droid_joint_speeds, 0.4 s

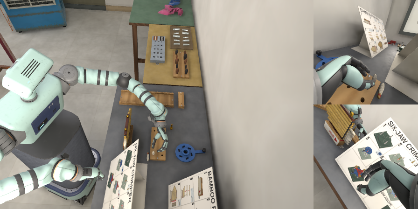R joints 140 80 -123 127 89 -41 60, 502 -162 122, 0 1 -100, 85 53 0, 20, tips 12 23 104, 18 56 105, 3 56 105. L joints 78 51 -59 63 141 -47 17, 690 110 54, -21 -78 -59, -97 26 0, 21, tips 13 -23 105, 18 -56 106, 3 -56 105. Torso joints 138. Base. Camera 837 -374 1063, -20 59 -78, 93 37 5

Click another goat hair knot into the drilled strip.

[0.00, 0.00, 0.00, 0.00, 0.00, 0.00, 0.00, 0.75, 0.000, 0.000, 0.000, 0.000, 0.000, 0.000, 0.000, 0.000, 0.000, -0.03, -0.06, -0.03, 0.06, -0.10, 0.13, 0.00, 0.74, 0.000, 0.000, 0.000, 0.000, 0.000, 0.000, 0.000, 0.000, 0.000, 0.000, 0.000, 0.000, 0.000]
